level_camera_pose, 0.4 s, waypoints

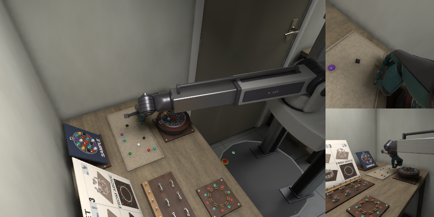R -110 803 747, 0 100 0, -28 0 96, 0, tips 18 37 104, 20 58 104, 6 34 78, -8 30 71, -17 31 63. Base. Camera 828, 0 69 72, 100 0 0
R472701437500600500472500596000t500500500i500500500m500500500r500500500l500500500 B500500500

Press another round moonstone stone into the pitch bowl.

R489689438500600498475502597000t500501498i500497498r500500499l500500501
